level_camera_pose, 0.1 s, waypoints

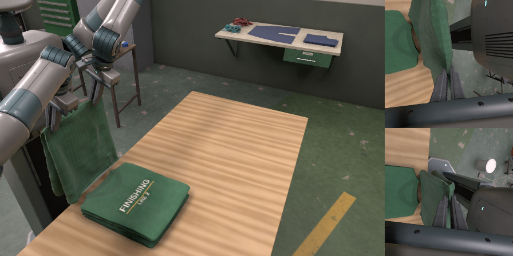R -440 511 739, -37 91 19, -81 -42 40, 8. L -358 511 909, -38 90 19, -81 -43 40, 8. Base. Camera 872, 1 57 82, 100 -1 0
R390628435463591519419458540008 L411628477462590519419457540008 B500500500

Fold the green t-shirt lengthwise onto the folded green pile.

R397634430464592518418460540005 L418634475462590519419457540005
